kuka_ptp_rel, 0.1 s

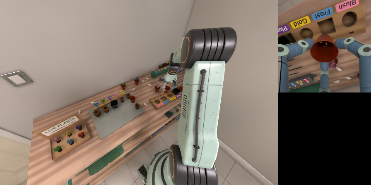R joints 42 25 96 7 54 -82, 378 -336 1005, 0 1 -100, 80 60 1, 45, tips 0 -31 146, 26 15 146, -27 15 146. Torso joints 283. Base. Head -33 46. Camera 39 166 1535, 58 -38 -72, -55 -84 0

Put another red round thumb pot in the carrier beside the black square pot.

PTP_REL {A1 1.38, A2 1.70, A3 -1.21, A4 0.43, A5 -0.78, A6 -0.38}
GRIP(30.6)
